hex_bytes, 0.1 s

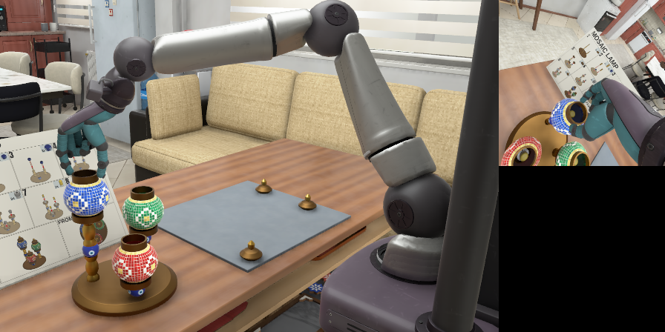R -303 312 899, 2 100 1, -98 2 22, 32, tips 15 13 125, 15 77 126, 6 43 70, -10 41 61, -22 39 56. Base. Camera 566, 1 31 95, 100 -2 0

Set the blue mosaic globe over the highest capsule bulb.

79F7697BD802801838B2E8007EA80180081E801800800800800800800800800800800800800
